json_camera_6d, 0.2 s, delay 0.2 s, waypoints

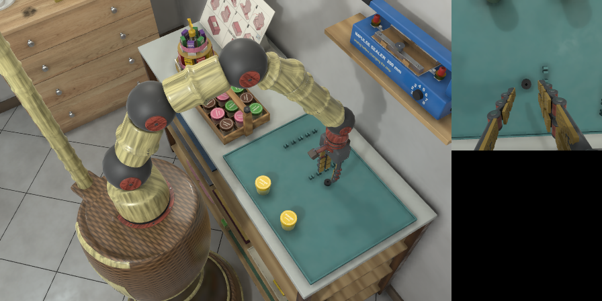R 347 71 1494, 8 56 82, -48 -70 53, 44. Base. Camera 2199, -8 -57 -82
{"arm": {"position": [0.347, 0.071, 1.494], "rotation": [-0.871, 0.441, -0.217, -0.485, -0.699, 0.526], "gripper": 0.044}, "base": [0.000, 0.000, 0.000]}

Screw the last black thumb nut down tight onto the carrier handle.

{"arm": {"position": [0.351, 0.079, 1.501], "rotation": [-0.849, 0.471, -0.239, -0.522, -0.675, 0.522], "gripper": 0.044}, "base": [0.000, 0.000, 0.000]}
